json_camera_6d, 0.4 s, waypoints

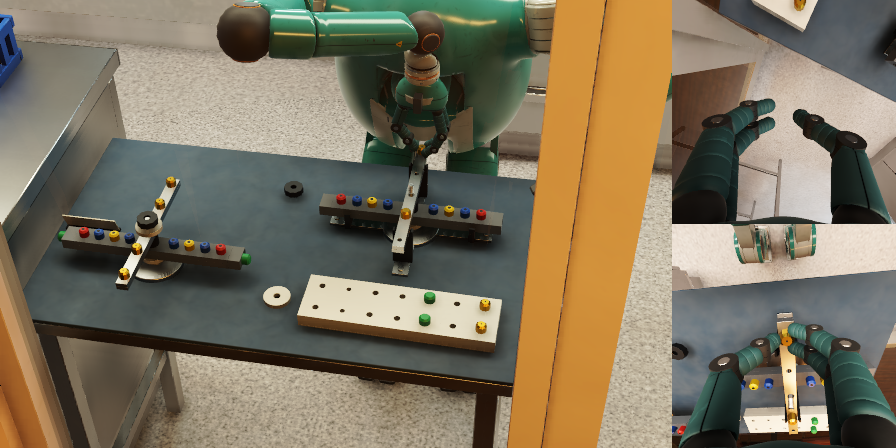R 152 -142 1966, 3 75 66, 97 13 -20, 6, tips 0 -12 145, 12 12 146, -12 11 146. L 370 32 1680, 3 77 64, -16 -63 76, 19, tips 0 19 145, 12 -17 147, -12 -17 146. Base. Camera 1303, -4 -75 -66
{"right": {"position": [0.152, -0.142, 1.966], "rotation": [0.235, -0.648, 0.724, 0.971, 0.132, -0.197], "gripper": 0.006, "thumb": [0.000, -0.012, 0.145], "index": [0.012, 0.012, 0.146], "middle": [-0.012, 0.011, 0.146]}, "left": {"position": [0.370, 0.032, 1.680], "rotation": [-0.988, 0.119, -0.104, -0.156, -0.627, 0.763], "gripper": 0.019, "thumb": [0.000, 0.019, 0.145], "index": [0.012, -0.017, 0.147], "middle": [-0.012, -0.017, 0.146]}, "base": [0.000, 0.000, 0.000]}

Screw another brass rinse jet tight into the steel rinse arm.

{"right": {"position": [0.154, -0.143, 1.967], "rotation": [0.900, -0.312, 0.305, 0.434, 0.582, -0.687], "gripper": 0.000, "thumb": [0.000, 0.003, 0.138], "index": [0.012, 0.000, 0.141], "middle": [-0.012, 0.000, 0.142]}, "left": {"position": [0.369, 0.031, 1.680], "rotation": [-0.988, 0.118, -0.104, -0.156, -0.627, 0.763], "gripper": 0.019, "thumb": [0.000, 0.018, 0.145], "index": [0.012, -0.017, 0.147], "middle": [-0.012, -0.017, 0.146]}, "base": [0.000, 0.000, 0.000]}
